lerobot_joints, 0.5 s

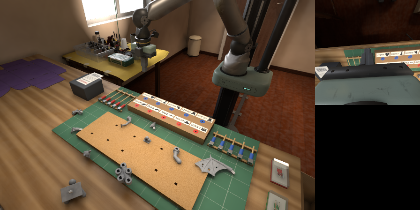R joints 33 36 -1 78 1 67 -34, 534 -332 135, -1 0 -100, 0 100 0, 0. Torso joints 449. Base. Camera 1122 138 491, -66 -44 -61, -56 83 0
{"j1.pos": 33.2, "j2.pos": 35.5, "j3.pos": -1.0, "j4.pos": 77.9, "j5.pos": 0.6, "j6.pos": 67.0, "j7.pos": -34.2, "grip.pos": 0, "t1.pos": 448.7, "forward.pos": 0.0, "left.pos": 0.0, "turn_left.pos": 0.0}

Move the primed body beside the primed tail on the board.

{"j1.pos": 28.9, "j2.pos": 52.5, "j3.pos": -0.6, "j4.pos": 53.9, "j5.pos": 0.5, "j6.pos": 73.7, "j7.pos": -29.3, "grip.pos": 0, "t1.pos": 448.7, "forward.pos": -0.2, "left.pos": 0.0, "turn_left.pos": 0.0}
